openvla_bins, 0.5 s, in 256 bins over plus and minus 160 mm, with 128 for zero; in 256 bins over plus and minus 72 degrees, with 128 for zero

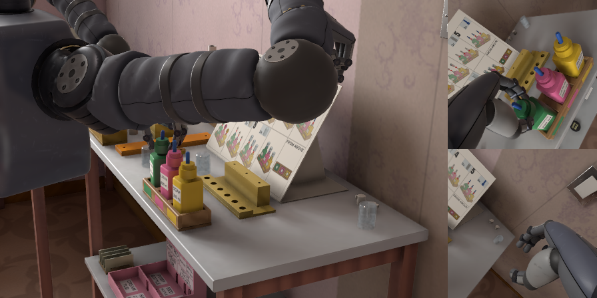R 162 -114 1120, -1 94 34, 79 -20 59, 38, tips 15 21 125, 24 73 125, 6 73 125, -10 40 66, -21 39 60. L -135 -11 1419, -3 94 35, -100 -5 5, 28, tips 15 -26 124, 24 -69 125, 6 -69 125, -10 -41 57, -22 -41 51. Base. Camera 1413, 1 -94 -34

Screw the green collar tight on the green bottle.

128 128 128 128 128 128 100 128 128 128 128 128 128 128 128 128 128 128 128 128 128 128 128 128 128 127 158 138 34 127 133 130 128 126 129 128 126 129 128 127 127 128 128 128 128 128 128
